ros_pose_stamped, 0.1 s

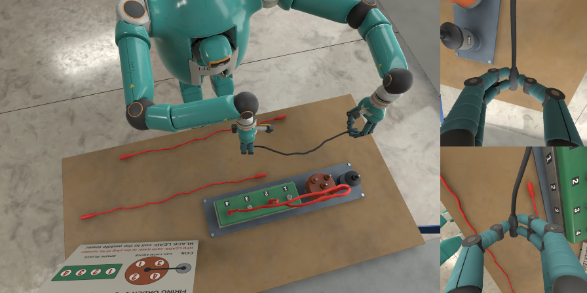R 490 3 137, 18 7 -98, 92 -36 14, 9, tips 0 -14 144, 12 13 147, -12 11 146. L 555 389 139, 16 -14 -98, -99 -6 -15, 8, tips 0 13 144, 12 -13 147, -12 -12 146. Base. Camera 738 -191 951, -32 12 -94, 33 94 1
right_pose: {position: {x: 0.4895, y: 0.0031, z: 0.1370}, orientation: {x: 0.819, y: 0.565, z: 0.094, w: 0.020}}
right_gripper: {position: 0.0086}
right_thumb: {thumb_x: 0.0000, thumb_y: -0.0136, thumb_z: 0.1443}
right_index: {index_x: 0.0115, index_y: 0.0128, index_z: 0.1467}
right_middle: {middle_x: -0.0115, middle_y: 0.0115, middle_z: 0.1460}
left_pose: {position: {x: 0.5547, y: 0.3887, z: 0.1388}, orientation: {x: -0.721, y: 0.685, z: -0.107, w: 0.006}}
left_gripper: {position: 0.0080}
left_thumb: {thumb_x: 0.0000, thumb_y: 0.0127, thumb_z: 0.1441}
left_index: {index_x: 0.0115, index_y: -0.0129, index_z: 0.1467}
left_middle: {middle_x: -0.0115, middle_y: -0.0118, middle_z: 0.1457}
base: {forward: 0.0000, left: 0.0000, turn_left: 0.000}

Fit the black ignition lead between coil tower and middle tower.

right_pose: {position: {x: 0.5018, y: 0.0153, z: 0.1700}, orientation: {x: 0.835, y: 0.530, z: 0.146, w: -0.014}}
right_gripper: {position: 0.0000}
right_thumb: {thumb_x: 0.0000, thumb_y: 0.0133, thumb_z: 0.1296}
right_index: {index_x: 0.0115, index_y: -0.0119, index_z: 0.1345}
right_middle: {middle_x: -0.0115, middle_y: -0.0096, middle_z: 0.1358}
left_pose: {position: {x: 0.5627, y: 0.3889, z: 0.1706}, orientation: {x: -0.745, y: 0.648, z: -0.154, w: -0.034}}
left_gripper: {position: 0.0000}
left_thumb: {thumb_x: 0.0000, thumb_y: -0.0234, thumb_z: 0.1194}
left_index: {index_x: 0.0115, index_y: 0.0197, index_z: 0.1277}
left_middle: {middle_x: -0.0115, middle_y: 0.0166, middle_z: 0.1293}
base: {forward: -0.0001, left: -0.0001, turn_left: 0.000}
